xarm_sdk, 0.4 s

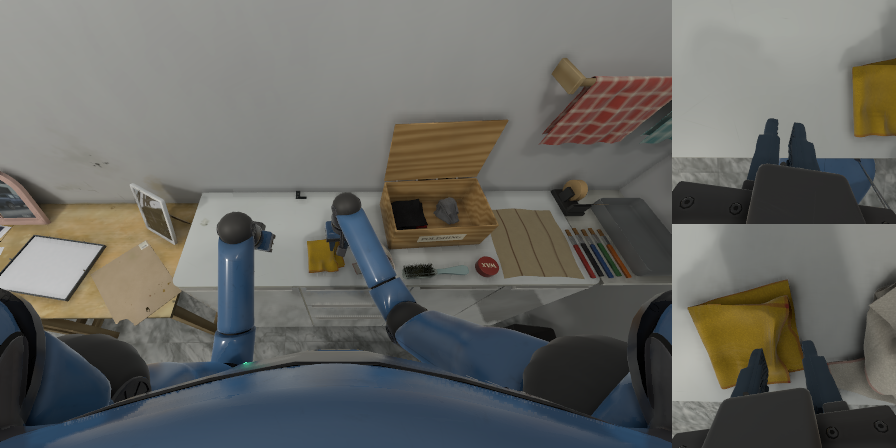R 497 -7 60, 0 9 -100, 13 -99 -9, 36. L 456 217 140, 31 0 -95, -17 -98 -6, 14. Base. Head 0 58. Camera 99 0 832, 53 0 -85, 0 -100 0
right.set_servo_cartesian([497.4, -7.3, 60.2, -175.1, -0.6, 7.6])
right.set_gripper_position(328)
left.set_servo_cartesian([455.6, 217.4, 140.3, -176.7, -17.6, -10.7])
left.set_gripper_position(122)
base.move(0.0, 0.0, 0.0)
head.move(0.1, 57.9)

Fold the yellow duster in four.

right.set_servo_cartesian([497.6, -7.3, 59.9, -175.1, -0.6, 7.5])
base.move(0.0, 4.9, 0.0)
